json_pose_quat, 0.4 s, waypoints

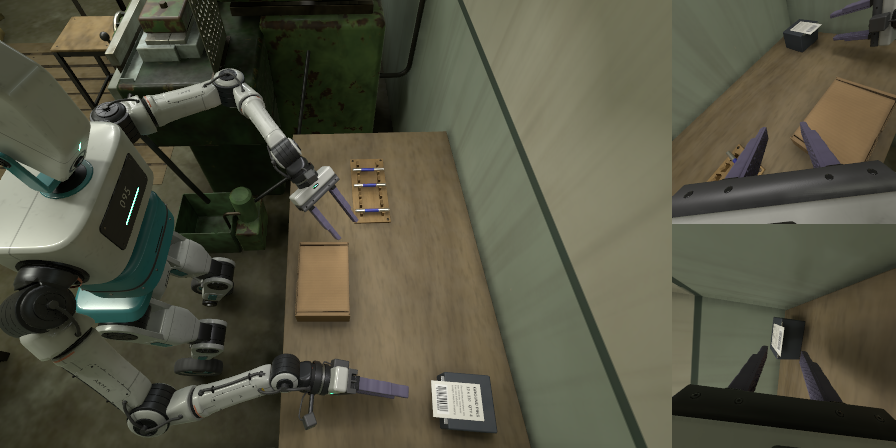R 737 -376 97, 94 -14 -29, -29 5 -96, 60. L 634 39 139, 56 -42 -71, -70 -70 -14, 60. Base. Camera 599 -436 965, 1 51 -86, 100 -2 0
{"right": {"position": [0.737, -0.376, 0.097], "rotation": [0.388, -0.524, 0.610, -0.450], "gripper": 0.060}, "left": {"position": [0.634, 0.039, 0.139], "rotation": [0.084, 0.843, -0.379, 0.372], "gripper": 0.060}, "base": [0.000, 0.000, 0.000]}

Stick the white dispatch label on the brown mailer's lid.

{"right": {"position": [0.784, -0.387, 0.079], "rotation": [0.446, -0.505, 0.553, -0.490]}, "left": {"position": [0.634, 0.040, 0.138], "rotation": [0.083, 0.843, -0.379, 0.372]}}
